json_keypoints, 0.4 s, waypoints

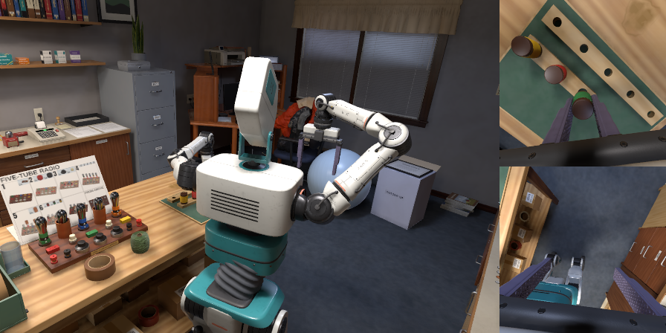R 340 -150 406, 0 0 -100, 0 -100 0, 128. L 563 501 100, 1 0 -100, 80 61 1, 36. Base. Camera -876 -411 884, 85 38 -37, 43 -90 5
{"right": {"points": [340.4, -150.2, 526.0, 340.4, -76.2, 406.0, 340.4, -224.2, 406.0]}, "left": {"points": [562.3, 500.9, 220.3, 585.4, 518.4, 100.5, 540.6, 484.3, 100.1]}, "base": [0.0, 0.0, 0.000]}

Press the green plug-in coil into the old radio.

{"right": {"points": [341.2, -149.4, 525.9, 341.2, -75.3, 405.9, 341.2, -223.3, 405.8]}, "left": {"points": [513.6, 518.0, 276.0, 532.1, 532.5, 156.1, 495.5, 503.8, 156.0]}}
